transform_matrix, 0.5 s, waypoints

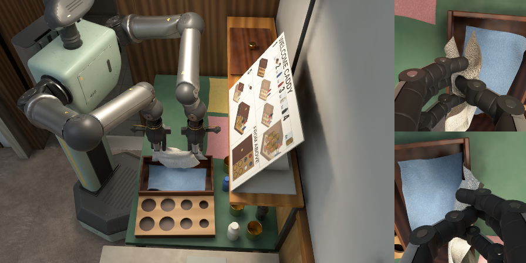R 409 -57 956, -1 2 -100, -44 90 2, 0, tips 0 11 138, 23 4 142, 0 20 149, -23 -6 141. L 542 8 952, -1 0 -100, 45 -89 -1, 0, tips 0 3 142, 23 0 143, 0 -15 147, -23 2 143. Base. Camera 908 -696 2065, -28 55 -78, 89 45 0
right matrix: -0.898 -0.440 -0.006 0.409 -0.440 0.898 0.017 -0.057 -0.002 0.018 -1.000 0.956; gripper: 0.000; thumb: 0.000 0.011 0.138; index: 0.023 0.004 0.142; middle: 0.000 0.020 0.149; ring: -0.023 -0.006 0.141
left matrix: 0.893 0.450 -0.008 0.542 0.450 -0.893 0.003 0.008 -0.006 -0.007 -1.000 0.952; gripper: 0.000; thumb: 0.000 0.003 0.142; index: 0.023 0.000 0.143; middle: 0.000 -0.015 0.147; ring: -0.023 0.002 0.143
base: 0.000 0.000 0.000

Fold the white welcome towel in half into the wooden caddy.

right matrix: -0.897 -0.442 -0.007 0.389 -0.442 0.897 0.017 -0.020 -0.001 0.018 -1.000 0.971; thumb: 0.000 0.020 0.130; index: 0.023 0.005 0.142; middle: 0.000 -0.002 0.140
left matrix: 0.893 0.450 -0.010 0.525 0.451 -0.893 0.005 0.044 -0.007 -0.009 -1.000 0.967; gripper: 0.001; thumb: 0.000 -0.006 0.137; index: 0.023 0.001 0.143; middle: 0.000 -0.003 0.143; ring: -0.023 0.003 0.143
